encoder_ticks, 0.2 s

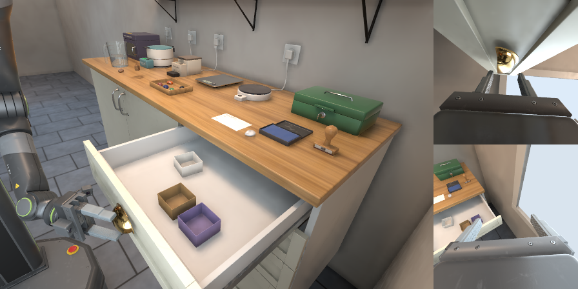R joints 51 -20 90 20 -91 151, 621 127 448, 43 69 -58, 86 -50 5, 110. L joints -14 -9 67 -142 -48 52, 416 289 40, 83 55 0, 0 0 100, 54. Torso joints 828. Camera 825 226 465, -64 58 -50, 65 75 4
2630,1820,3070,2275,1007,3767,110,1887,1946,2815,438,1503,2645,54,828

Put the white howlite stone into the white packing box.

2631,1820,3069,2275,1008,3767,110,1899,1946,2845,393,1548,2640,54,828
